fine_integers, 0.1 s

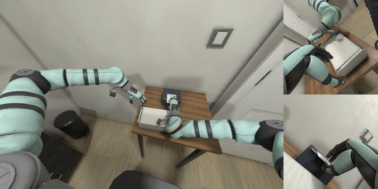R 575 -29 882, 75 4 -66, 66 3 75, 18, tips 13 24 104, 18 55 105, 3 53 105. L 483 168 918, 0 0 -100, -7 100 0, 57, tips 13 -4 105, 18 -74 106, 3 -74 105. Base. Camera 153 26 1353, 67 23 -71, 28 -96 -4
57523,-2882,88151,16825,17631,8051,1791,1301,2384,10414,1773,5543,10490,326,5326,10534,48262,16772,91763,1156,-31391,73,5716,1281,-404,10463,1796,-7368,10551,334,-7393,10524,0,0,0

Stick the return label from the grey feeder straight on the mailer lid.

58052,-2782,88186,16811,17629,8085,1106,1299,2645,10415,1773,5143,10490,326,4826,10534,48245,16768,91763,1155,-31393,77,3730,1281,-1504,10463,1796,-6268,10551,334,-6193,10524,1,-12,1
